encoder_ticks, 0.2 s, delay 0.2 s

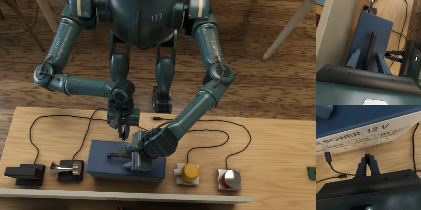R joints 76 18 -72 102 -127 100 75, 499 -24 63, 43 0 -90, 0 -100 0, 13. L joints 97 13 -85 52 -67 79 -47, 601 6 155, 4 -50 -87, -100 -8 0, 47. Torso joints 245. Base. Camera 767 65 959, -41 3 -91, -6 100 6
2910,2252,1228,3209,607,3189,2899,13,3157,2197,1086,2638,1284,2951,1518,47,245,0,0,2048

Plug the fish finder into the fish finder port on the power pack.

2914,2243,1230,3162,609,3172,2874,0,3145,2194,1077,2645,1276,2938,1520,48,244,0,0,2048
